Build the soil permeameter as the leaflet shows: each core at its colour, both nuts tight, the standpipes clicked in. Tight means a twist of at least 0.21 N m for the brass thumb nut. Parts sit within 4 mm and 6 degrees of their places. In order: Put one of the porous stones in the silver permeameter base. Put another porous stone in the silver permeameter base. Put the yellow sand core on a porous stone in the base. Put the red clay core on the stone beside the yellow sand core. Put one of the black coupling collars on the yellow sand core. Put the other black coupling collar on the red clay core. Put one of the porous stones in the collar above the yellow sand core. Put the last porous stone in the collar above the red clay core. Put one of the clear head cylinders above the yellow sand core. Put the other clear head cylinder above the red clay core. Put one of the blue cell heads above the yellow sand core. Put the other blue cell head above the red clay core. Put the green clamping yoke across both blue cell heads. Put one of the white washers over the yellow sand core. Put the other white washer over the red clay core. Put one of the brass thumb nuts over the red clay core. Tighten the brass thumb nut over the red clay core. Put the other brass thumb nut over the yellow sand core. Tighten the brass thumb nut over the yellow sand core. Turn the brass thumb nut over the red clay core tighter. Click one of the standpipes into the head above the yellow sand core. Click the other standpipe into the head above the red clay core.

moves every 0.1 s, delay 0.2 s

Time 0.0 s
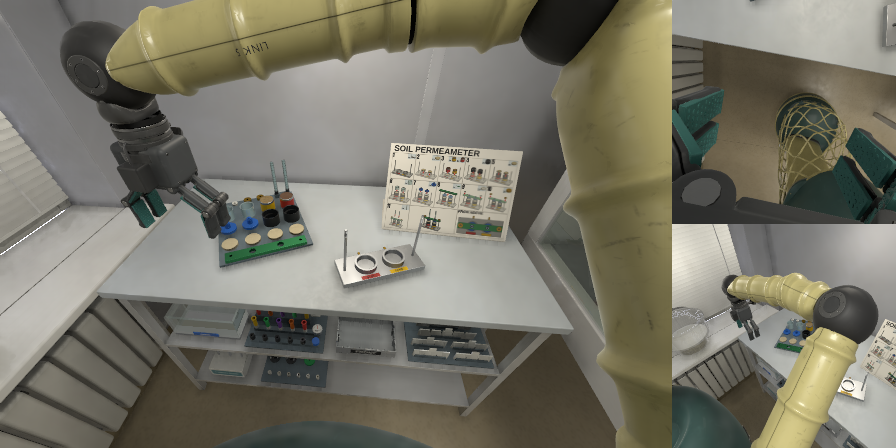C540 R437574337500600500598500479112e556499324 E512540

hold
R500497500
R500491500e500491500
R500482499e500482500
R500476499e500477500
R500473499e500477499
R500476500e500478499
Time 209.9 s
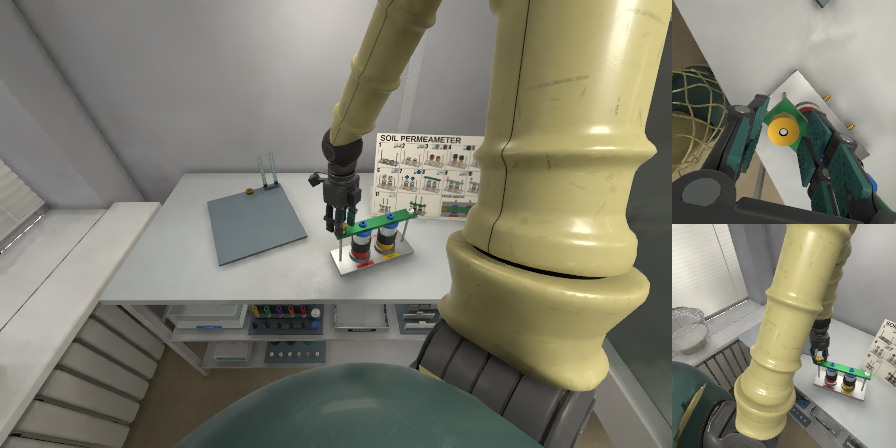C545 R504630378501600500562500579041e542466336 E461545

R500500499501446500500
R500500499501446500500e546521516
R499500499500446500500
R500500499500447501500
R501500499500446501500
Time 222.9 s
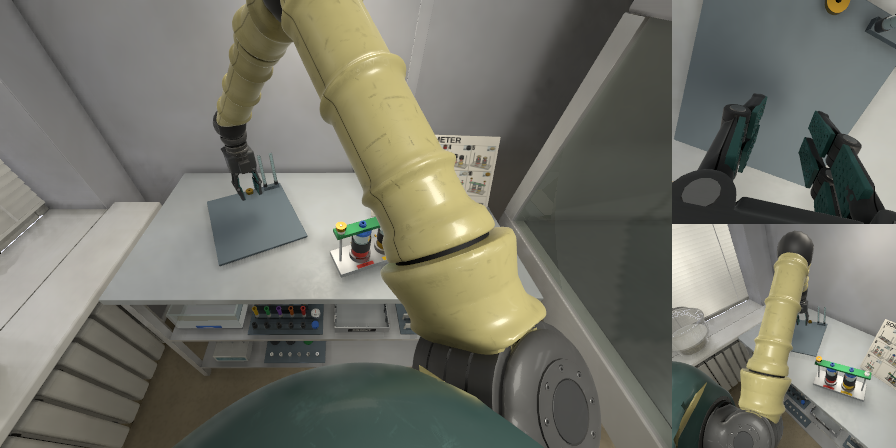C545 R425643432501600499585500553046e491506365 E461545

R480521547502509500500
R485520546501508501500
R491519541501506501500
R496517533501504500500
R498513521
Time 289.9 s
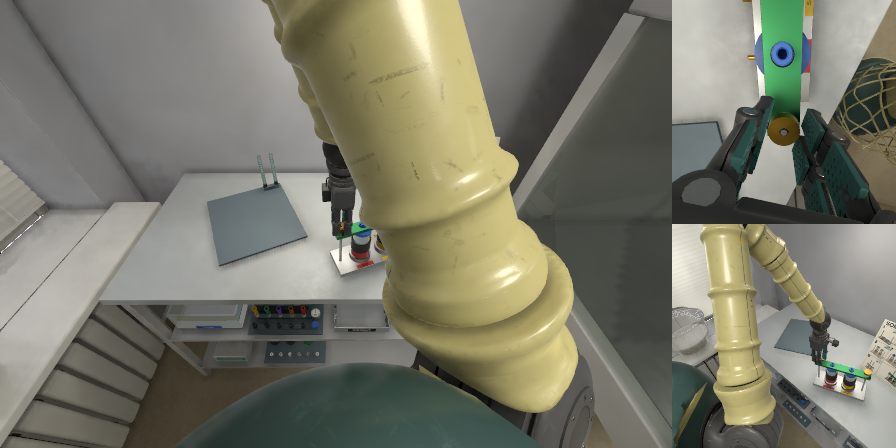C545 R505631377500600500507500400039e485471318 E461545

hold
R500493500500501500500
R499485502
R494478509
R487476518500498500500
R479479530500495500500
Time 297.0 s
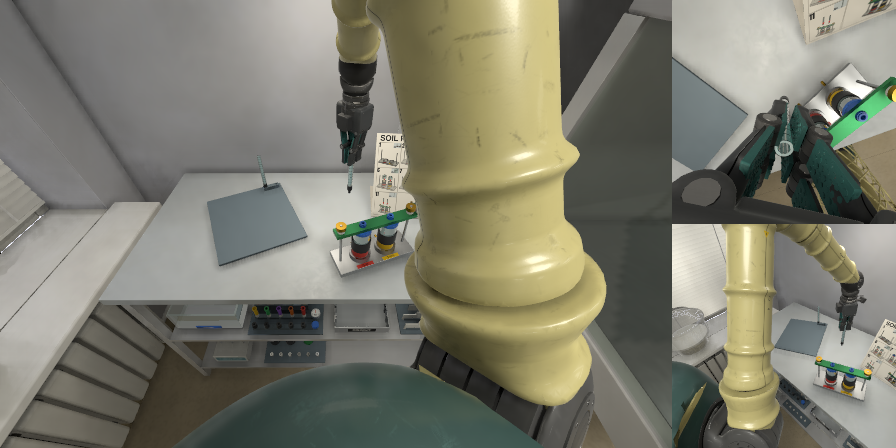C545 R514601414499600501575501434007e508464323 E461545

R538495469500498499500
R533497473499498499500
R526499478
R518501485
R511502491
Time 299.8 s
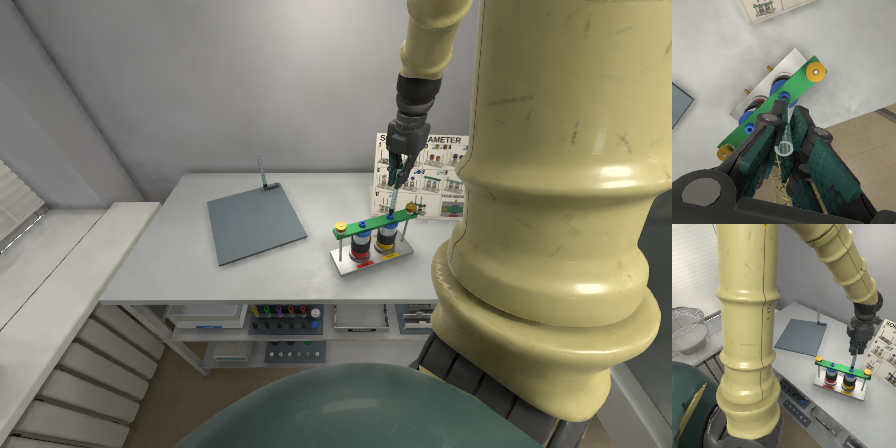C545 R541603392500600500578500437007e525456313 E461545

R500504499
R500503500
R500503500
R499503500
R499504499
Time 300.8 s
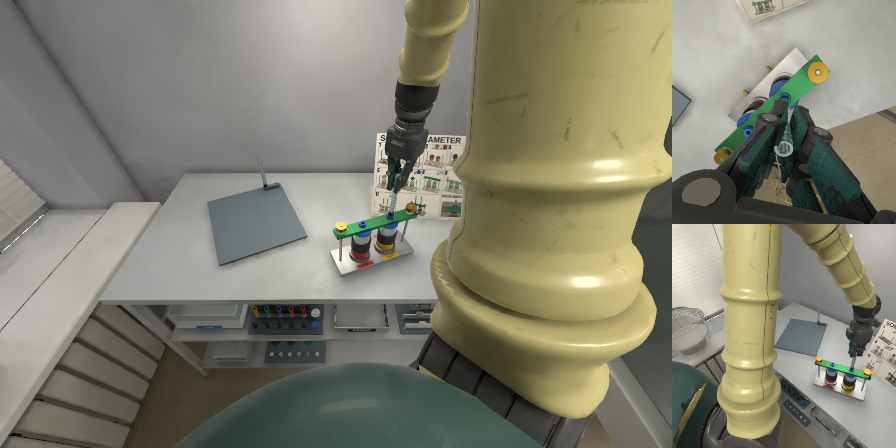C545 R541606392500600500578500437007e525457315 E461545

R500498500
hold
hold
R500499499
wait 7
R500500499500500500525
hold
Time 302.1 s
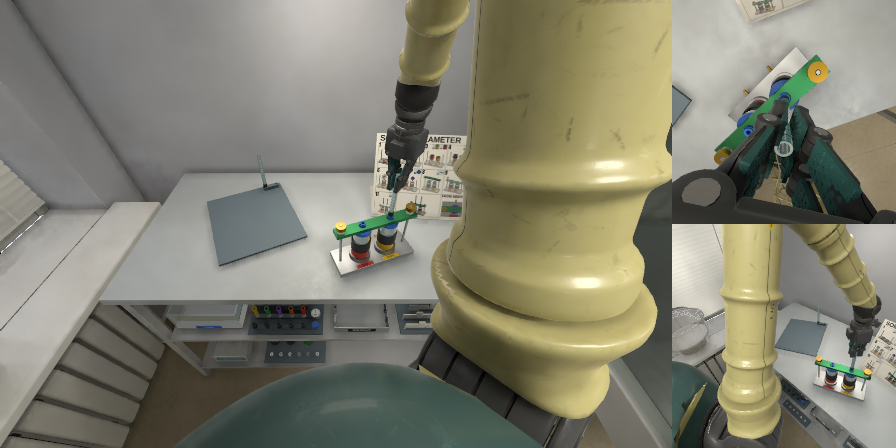C545 R541606391500600500578500437007e526457315 E461545

hold
hold
hold
R499499500
hold
hold
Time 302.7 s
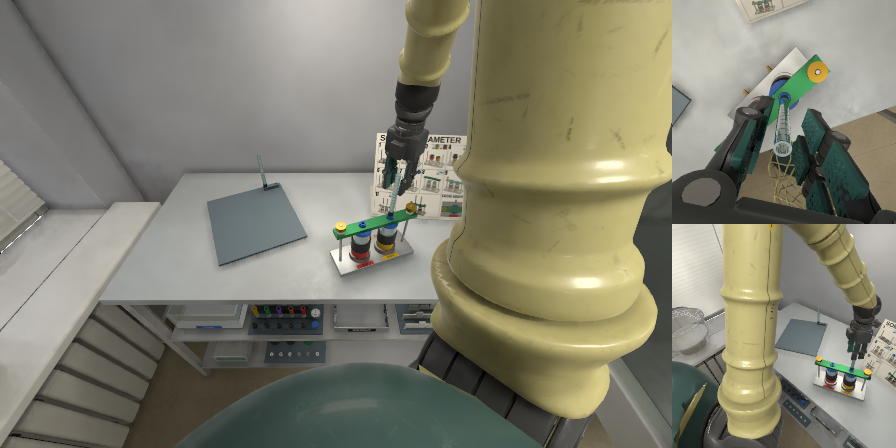C545 R541606391500600500578500437032e526457315 E461545

R500499500
R500492500
R500484500
R498473500
R494466501500499500500e483494476
R481469505500497500500e470498480
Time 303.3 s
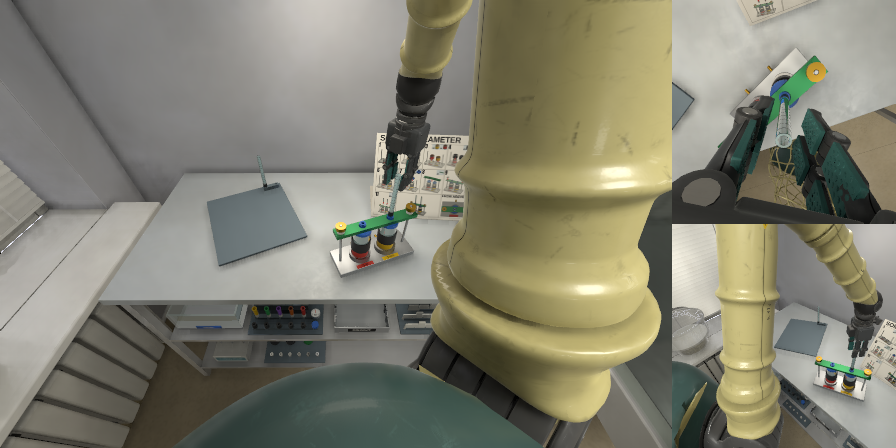C545 R541601391500600500578500437032e525456312 E461545

R467478508499495500500e472502488
R457488515499492500500
R453496519500490500503
R453502522500489500500
R453506524500488501495
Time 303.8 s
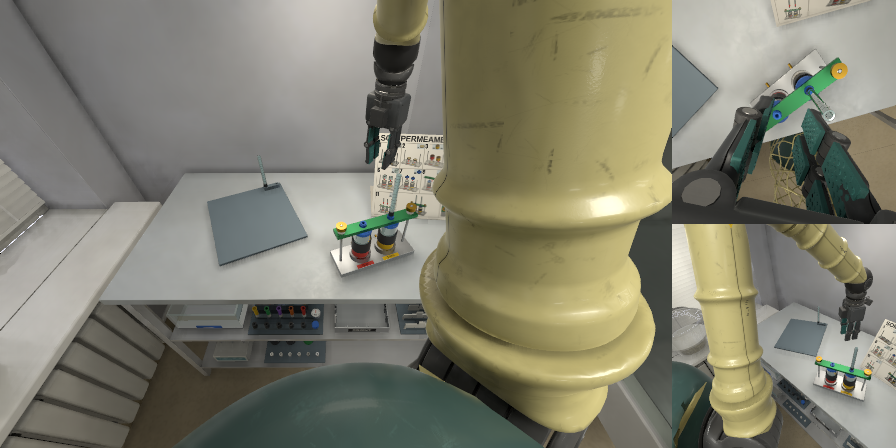C545 R526589397500600500584500445033e514455304 E461545

R453509526500488501500
R455511527501488501500
R457511528501488501500
R457511529500487501500
R458513530500487501500
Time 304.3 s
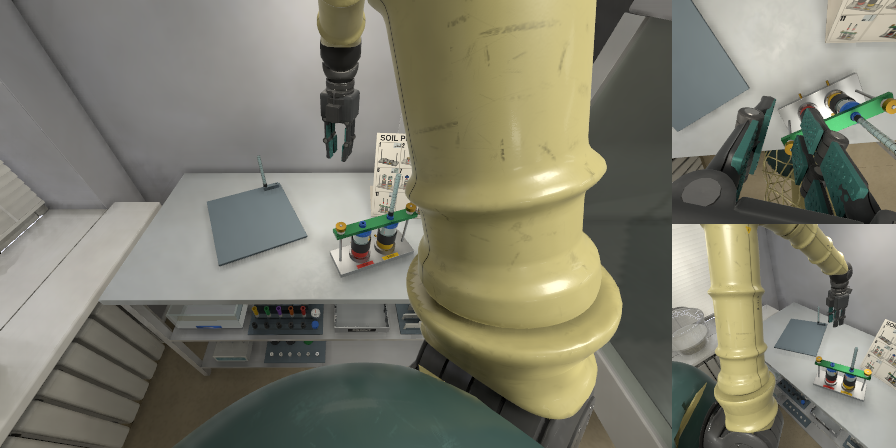C545 R501593410500600500594500465030e505461314 E461545

R460514531501488501500
R459515532501488501500
R460514532501488500500
R460515533501488500500
R461516533501488501500
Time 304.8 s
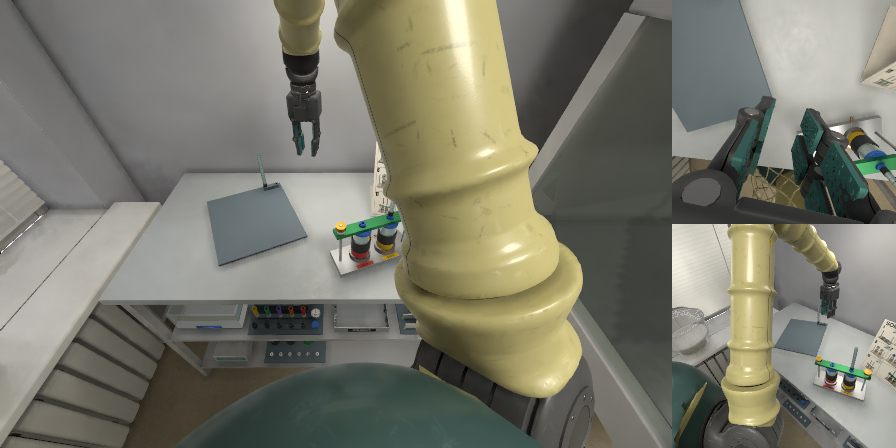C545 R478600427500600499599500488030e498471330 E461545

R462516534501488501500e486529530
R463516534501488501500e485531529
R461517534501487501500
R462517534501488501500
R463517534501488501500
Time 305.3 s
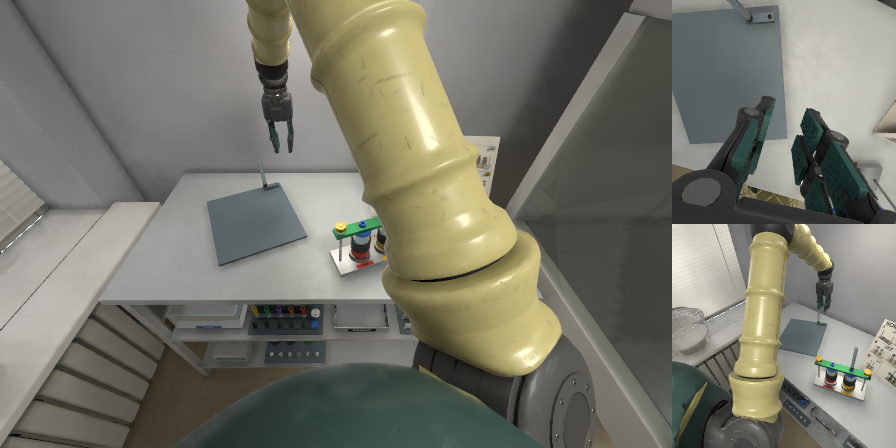C545 R459607443500600500600500508030e489487346 E461545

R464518534501488500500
R464519533501489500500
R466520530501491501500
R471519525501493501500
R478517519501496501500
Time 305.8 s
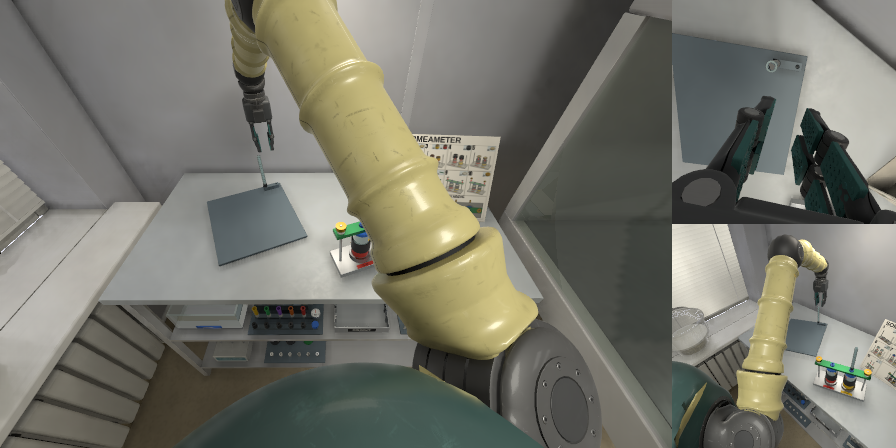C545 R437618463501600499595500531030e482508361 E461545

R486513512
R493509506
R497504502
R499501500
R500500499
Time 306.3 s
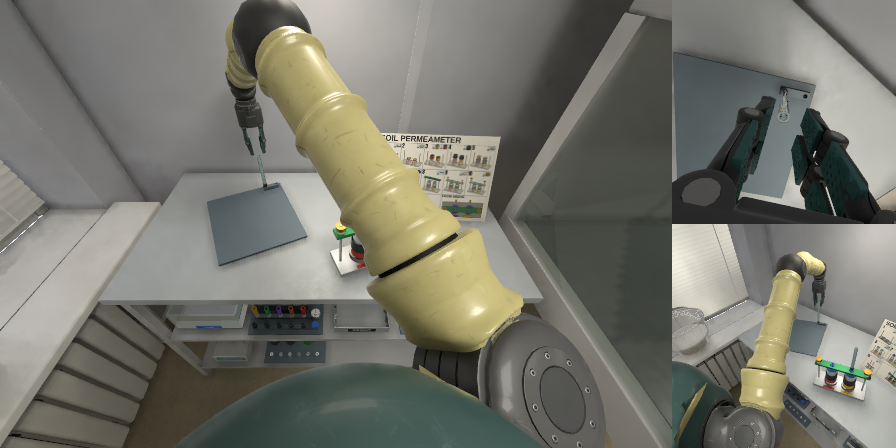C545 R428625470500600500593500536030e478525369 E461545

hold
R500500500
R500505500
R499511500
R499520500
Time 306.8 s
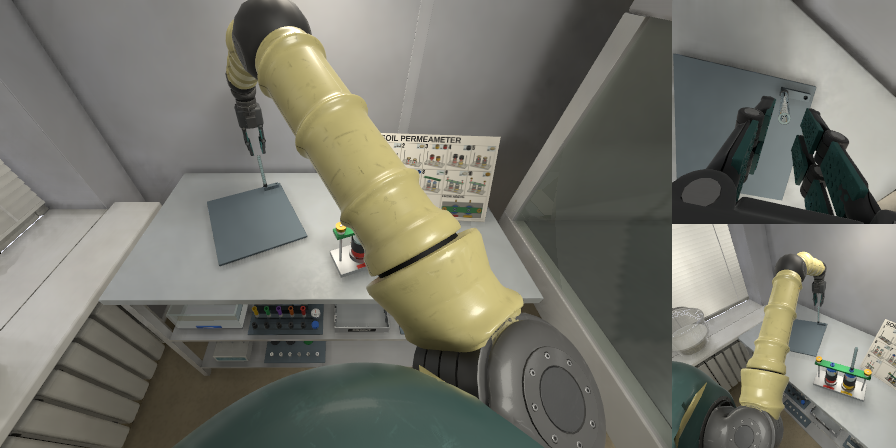C545 R428626470499600500593500536030e478525369 E461545

R499527500
R500526500
R500520500
R500513499
R500507500
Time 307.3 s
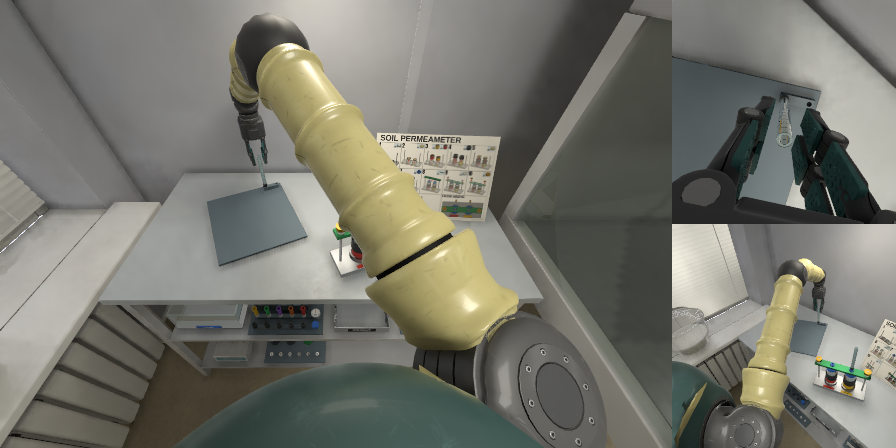C545 R428638470500600500593500536030e477531371 E461545

hold
R500501499
R500500499500500500470
hold
hold
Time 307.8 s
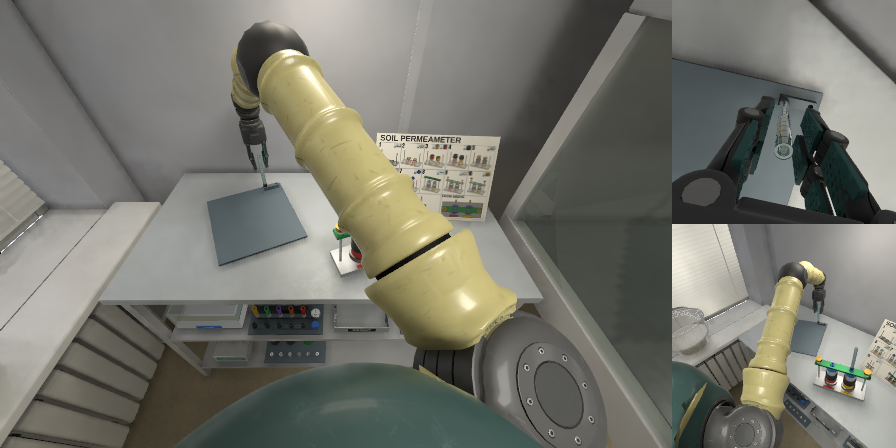C545 R428641470499600500593500536030e476533372 E461545

hold
hold
hold
R500492499
R501484499
R504474496
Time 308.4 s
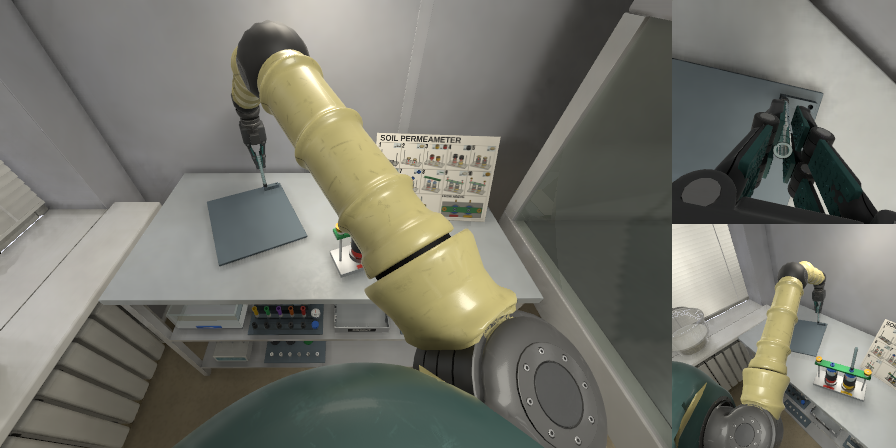C545 R428640470499600500593500536010e476533372 E461545

R509469490500502500500
R519467480500505499500
R529469472499509499500e508451475
R534473467499512500500
R536477465499513500500
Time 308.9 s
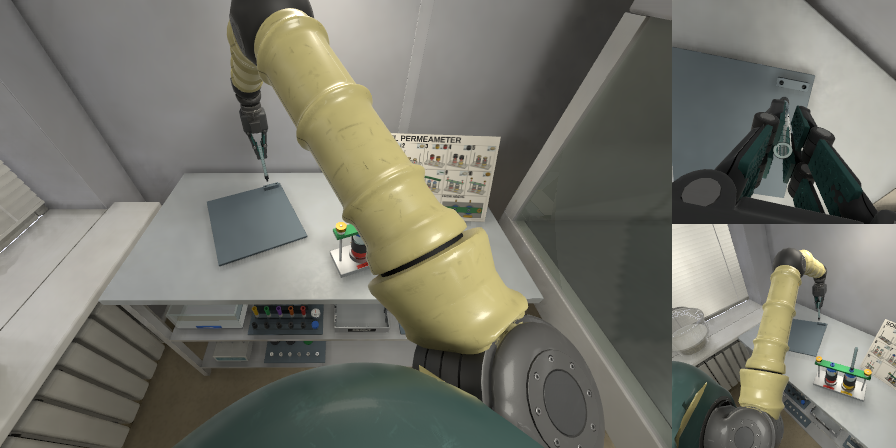C545 R434626465500600501595500531010e479520366 E461545

R537480465499513499500
R538481465499514499500
R537483463499514499500
R538484463499514499500
R539485463499514500500
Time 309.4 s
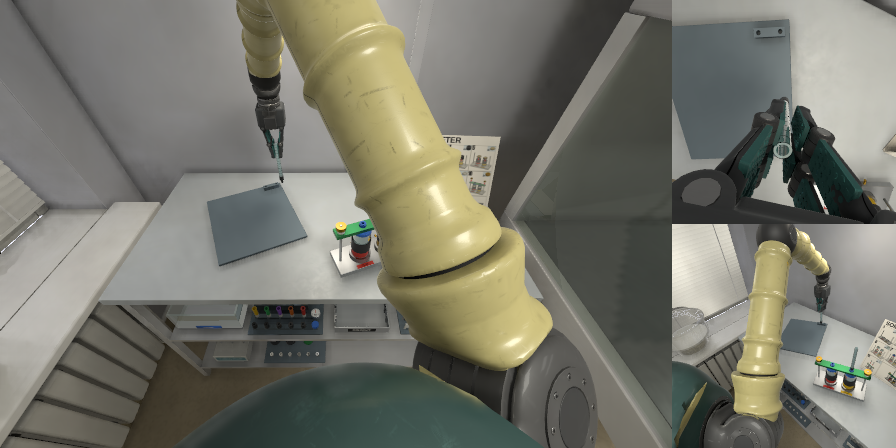C545 R454615446499600501600501507010e486494351 E461545

R539486464499514500500
R539487463499513499500
R539487463499514499500e507476469
R538488463499514499500
R539488463499514499500
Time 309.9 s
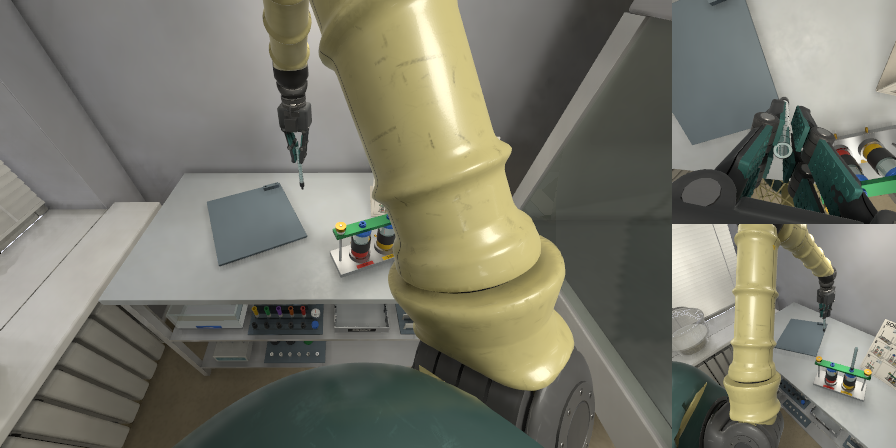C545 R475607426499600501598501481010e493476335 E461545

R539489463499514499500
R539490463499514500500
R540491462499514500500
R539492463499514499500
R539493463499513499500
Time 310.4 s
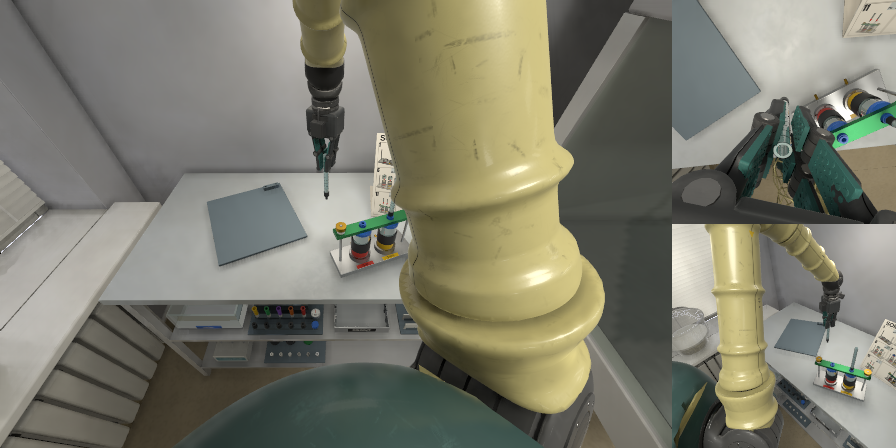C545 R496601406499600501590501456010e500464318 E461545

R537494465499512499500
R532495470499509499500
R526498475499505499500
R519501482499503500500
R512502489
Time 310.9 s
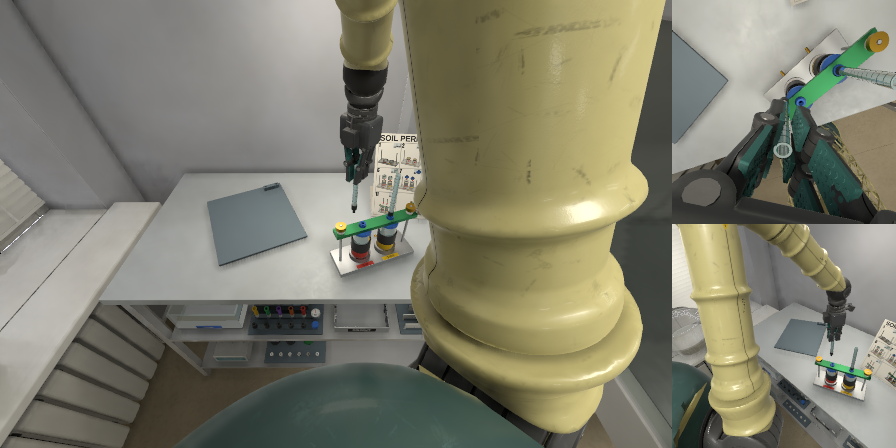C545 R516598388500600501579501439010e506457303 E461545

R506502494
R502502498500500499500
R500501499
hold
hold
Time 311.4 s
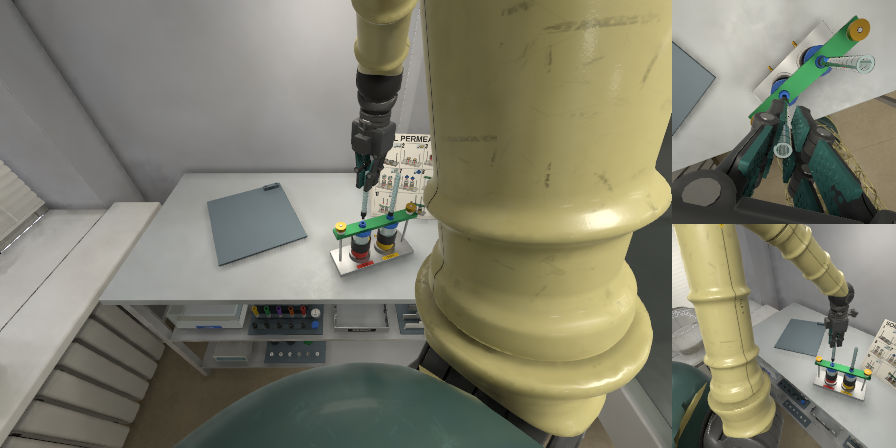C545 R521599384500600500578500437010e509456300 E461545

hold
R500501499
R500503499
R500505499
R500505500
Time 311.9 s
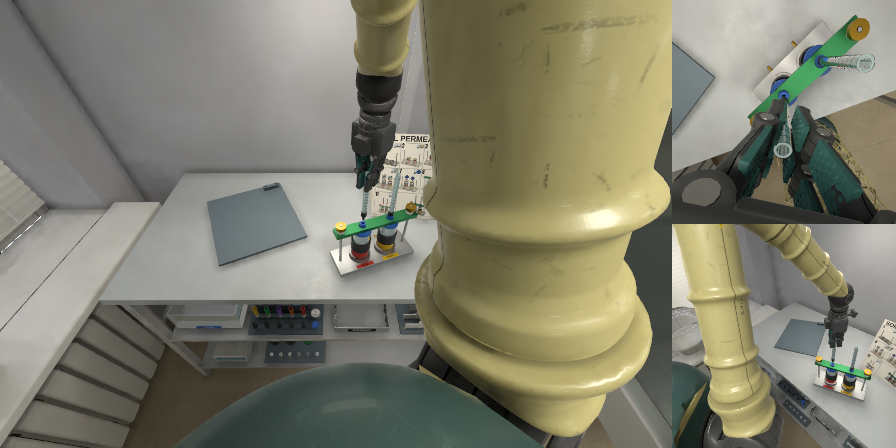C545 R521599384500600500578500437010e508456300 E461545

R500505500
R500505499
R500505499
R500504500
R500504500
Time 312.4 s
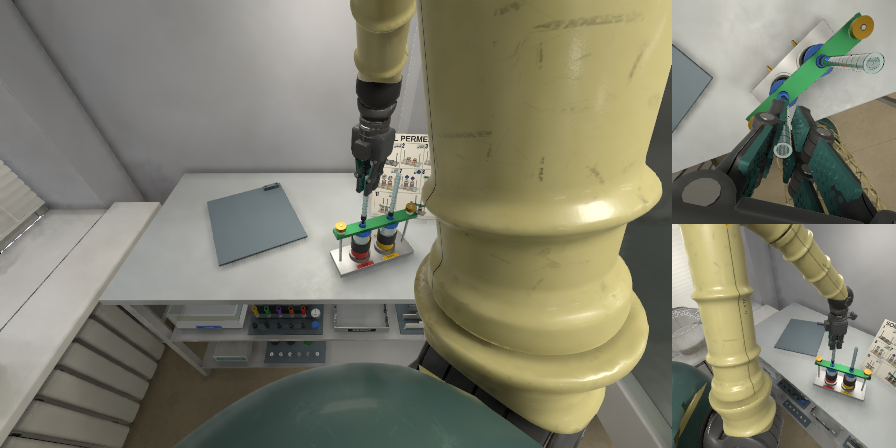C545 R521602383500600500578500437010e509456303 E461545

R500504500
R499504500
R499503500
R500503499
R500503499
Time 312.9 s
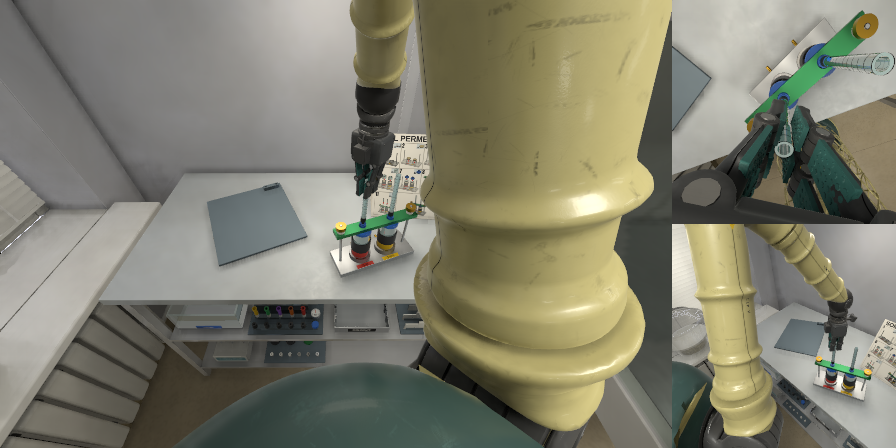C545 R521605384500600500578500437009e509457305 E461545

R500504500
R500504500
hold
R500502500
hold
